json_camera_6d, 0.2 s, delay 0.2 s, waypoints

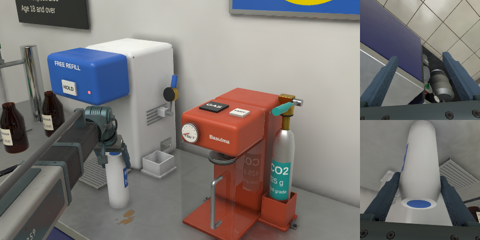R -204 142 1200, 7 62 78, -100 -2 10, 67. L -691 186 1209, 3 93 37, -99 7 -10, 80. Camera 712, -3 -93 -37
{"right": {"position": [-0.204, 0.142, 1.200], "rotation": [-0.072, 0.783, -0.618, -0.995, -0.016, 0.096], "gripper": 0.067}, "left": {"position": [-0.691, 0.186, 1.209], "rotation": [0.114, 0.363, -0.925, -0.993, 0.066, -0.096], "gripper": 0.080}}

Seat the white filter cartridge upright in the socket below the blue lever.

{"right": {"position": [-0.205, 0.132, 1.197], "rotation": [-0.063, 0.778, -0.625, -0.995, -0.004, 0.096], "gripper": 0.057}, "left": {"position": [-0.691, 0.176, 1.205], "rotation": [0.114, 0.364, -0.925, -0.993, 0.066, -0.096], "gripper": 0.080}}
